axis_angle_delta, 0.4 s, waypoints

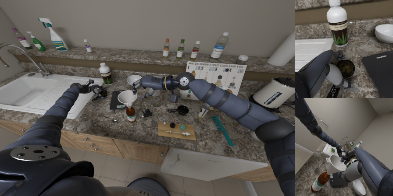R 458 186 1180, -2 54 -84, -4 84 54, 30, tips 15 24 124, 24 69 125, 6 69 125, -10 41 66, -21 39 59. L 599 603 937, 26 -43 -87, -85 -52 0, 84, tips 15 3 124, 24 -96 125, 6 -96 125, -10 -41 64, -22 -40 57. Base. Head 19 45. Camera 127 27 1516, 67 24 -71, 33 -94 0

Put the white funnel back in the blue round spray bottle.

right position: 0.0 0.0 0.0; gripper: 3.0; thumb: 0.0 0.0 0.0; middle: 0.0 -0.1 0.0; ring: 0.0 0.0 0.0; little: 0.0 0.0 0.0
left position: 0.0 0.0 3.7; gripper: 8.4; thumb: 0.0 0.0 0.0; index: 0.0 0.0 0.0; middle: 0.0 0.0 0.0; ring: 0.0 0.1 0.2; little: 0.0 0.1 0.1
base: 0.0 0.0 0.0
head: -0.1 0.0
